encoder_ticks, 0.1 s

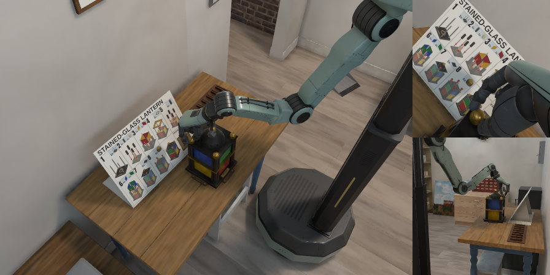R joints -55 25 96 -24 -91 34, 492 471 221, 0 0 -100, 97 24 0, 0, tips 5 43 148, 34 68 150, 8 54 83, -13 50 76. Torso joints 748. Base. Camera -16 1113 1285, 34 -51 -79, -82 -57 1
1423,2330,3141,1781,1011,2437,0,5,43,148,34,68,150,8,54,83,-13,50,76,748,0,0,2048

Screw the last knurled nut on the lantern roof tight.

1423,2330,3140,1780,1011,2438,0,14,47,147,29,65,148,8,54,83,-13,50,76,748,0,0,2048
